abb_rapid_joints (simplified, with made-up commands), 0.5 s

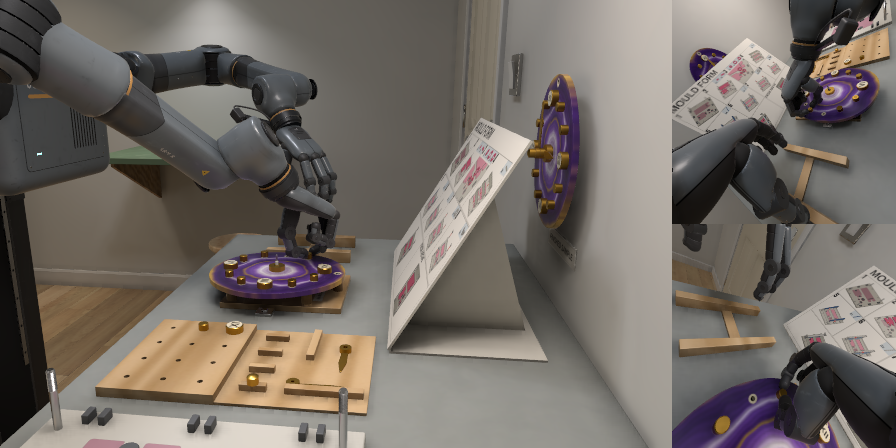R joints 91 55 -106 113 50 -34 62, 567 -11 29, 1 -1 -100, 77 64 0, 1, tips 16 33 107, 25 56 109, 6 45 64, -14 43 57. L joints 67 87 -70 115 -89 43 -173, 507 156 101, 0 0 -100, -80 60 0, 82, tips 17 3 124, 28 -96 124, 6 -96 125, -17 -96 121. Torso joints 626. Base. Camera 765 -876 313, -17 95 -25, 98 18 0
T_ROB_R: MoveAbsJ [90.5,55.2,-105.9,113.3,49.9,-33.7,62.4], v10, fine, tool0;
T_ROB_R: g_MoveTo 0.8;
T_ROB_R: Set_thumb [16.3,33.3,107.2];
T_ROB_R: Set_index [24.8,56.2,109.4];
T_ROB_R: Set_middle [5.6,44.9,63.9];
T_ROB_R: Set_ring [-13.6,42.8,56.7];
T_ROB_L: MoveAbsJ [66.7,87.2,-69.9,114.7,-89.4,43.1,-172.8], v10, fine, tool0;
T_ROB_L: g_MoveTo 82.1;
T_ROB_L: Set_thumb [17.1,2.9,123.6];
T_ROB_L: Set_index [28.1,-95.7,124.5];
T_ROB_L: Set_middle [5.6,-95.7,124.7];
T_ROB_L: Set_ring [-17.0,-96.1,121.0];
Set_torso [625.7];
Set_base [0.0,0.0,0.0];

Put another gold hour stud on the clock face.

T_ROB_R: MoveAbsJ [91.6,55.8,-105.7,114.0,51.3,-34.1,61.7], v20, fine, tool0;
T_ROB_R: g_MoveTo 10.2;
T_ROB_R: Set_thumb [16.0,26.5,107.2];
T_ROB_R: Set_index [24.9,64.5,109.5];
T_ROB_R: Set_middle [5.6,44.9,65.8];
T_ROB_R: Set_ring [-13.5,41.8,58.7];
T_ROB_L: MoveAbsJ [66.7,87.2,-69.9,114.7,-89.4,43.1,-172.7], v10, fine, tool0;
T_ROB_L: Set_thumb [17.0,2.1,123.8];
T_ROB_L: Set_index [28.0,-95.9,124.5];
T_ROB_L: Set_middle [5.6,-95.9,124.7];
T_ROB_L: Set_ring [-17.1,-95.9,121.0];
